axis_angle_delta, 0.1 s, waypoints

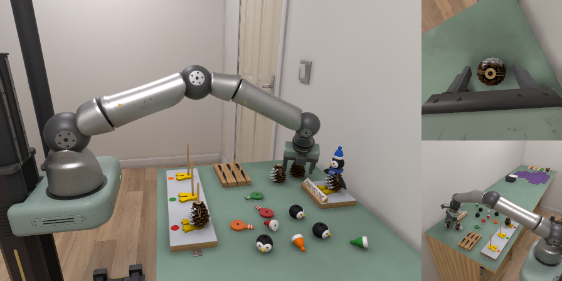R 771 74 29, 17 42 -89, 92 -39 0, 80. Base. Camera 303 -783 485, 16 92 -35, 99 -17 0

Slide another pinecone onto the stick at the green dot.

position: 0.0 0.0 -0.7; rotation: -0.02 0.24 -0.97 0.3
base: 0.0 0.0 0.0
